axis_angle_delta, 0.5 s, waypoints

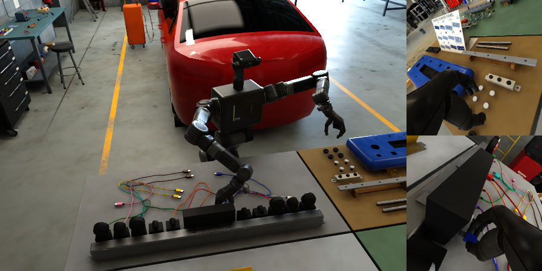R 541 -359 46, 12 -2 -99, -28 -96 -1, 13, tips 15 31 124, 23 58 126, 7 59 125, -10 43 56, -22 42 51. L 438 365 220, 8 -10 -99, -77 -63 0, 44, tips 15 -17 125, 23 -76 126, 7 -76 125, -10 -40 66, -21 -39 59. Base. Camera 1498 -851 1191, -77 32 -55, 40 92 -3

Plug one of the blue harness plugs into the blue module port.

right position: 1.9 -0.6 0.0; rotation: 0.60 -0.65 0.47 1.1; gripper: 0.0; thumb: 0.3 1.8 -0.6; index: -0.2 -1.1 -0.4; middle: -0.1 -0.7 -0.3; ring: 0.0 0.0 0.0; little: 0.1 -0.1 0.1
left position: -0.1 0.0 0.0; gripper: 4.4; thumb: 0.0 0.1 0.0; index: 0.0 0.0 0.0; middle: 0.0 0.0 0.0; ring: 0.0 0.0 0.0; little: 0.0 0.0 0.0
base: 0.0 0.0 0.0
